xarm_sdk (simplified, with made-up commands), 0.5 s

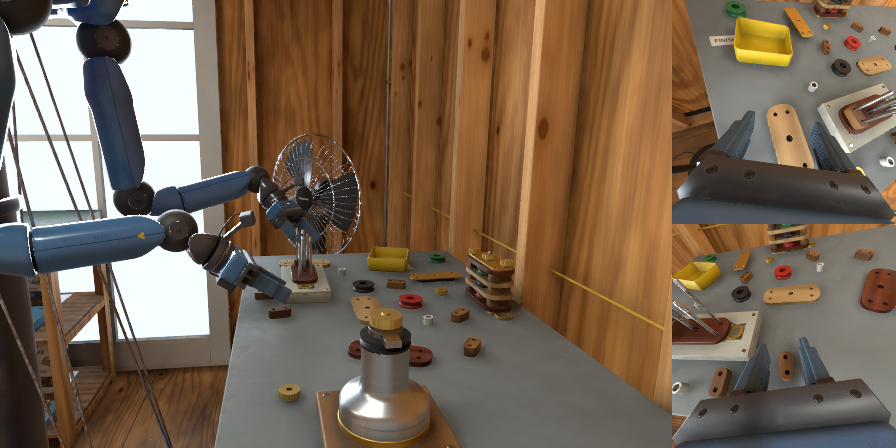R 459 -113 915, 81 15 -57, 17 -98 0, 42. L 541 259 926, 60 -43 -68, -52 -85 8, 78. Base. Camera 444 -1023 1227, 13 97 -20, 99 -13 0
right.set_servo_cartesian([458.9, -113.0, 915.4, -179.6, -55.2, 9.7])
right.set_gripper_position(376)
left.set_servo_cartesian([541.3, 258.9, 925.9, 172.9, -47.0, -26.1])
left.set_gripper_position(706)
base.move(0.0, 0.0, 0.0)

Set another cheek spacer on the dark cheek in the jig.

right.set_servo_cartesian([456.7, -111.5, 886.8, -179.6, -55.2, 9.7])
left.set_servo_cartesian([541.4, 259.0, 925.9, 172.9, -47.0, -26.0])
base.move(0.2, 0.1, 0.0)
